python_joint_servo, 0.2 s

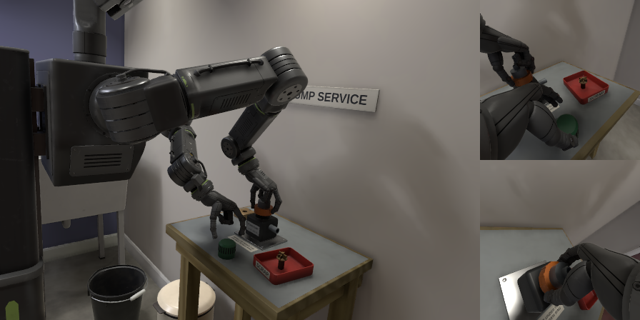R joints 110 12 -133 105 79 -79 149, 496 -116 98, 0 0 -100, 53 -85 0, 49, tips 12 8 104, 19 70 105, 4 70 106, -9 35 47, -18 35 43. L joints 78 9 -114 119 18 -64 131, 348 -150 62, -11 -49 -87, -98 22 0, 62, tips 13 -2 104, 19 -76 105, 5 -77 105, -8 -34 55, -18 -33 50. Torso joints 736. Camera -112 -748 421, 61 76 -21, 79 -61 9
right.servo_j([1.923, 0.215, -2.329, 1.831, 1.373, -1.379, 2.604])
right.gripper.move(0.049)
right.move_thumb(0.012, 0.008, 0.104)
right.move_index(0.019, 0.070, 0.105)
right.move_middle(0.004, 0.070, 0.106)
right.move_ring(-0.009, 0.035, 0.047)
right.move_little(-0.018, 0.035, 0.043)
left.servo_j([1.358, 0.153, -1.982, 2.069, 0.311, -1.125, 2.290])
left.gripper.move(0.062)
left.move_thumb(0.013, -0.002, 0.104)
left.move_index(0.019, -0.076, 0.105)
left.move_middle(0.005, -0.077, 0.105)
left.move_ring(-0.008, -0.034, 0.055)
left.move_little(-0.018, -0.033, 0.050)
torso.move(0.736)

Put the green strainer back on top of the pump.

right.servo_j([1.939, 0.213, -2.342, 1.853, 1.352, -1.361, 2.579])
right.gripper.move(0.051)
right.move_thumb(0.012, 0.007, 0.104)
right.move_index(0.019, 0.072, 0.105)
right.move_middle(0.004, 0.072, 0.105)
right.move_little(-0.018, 0.034, 0.043)
left.servo_j([1.302, 0.148, -2.012, 2.020, 0.248, -1.101, 2.296])
left.move_ring(-0.008, -0.034, 0.054)
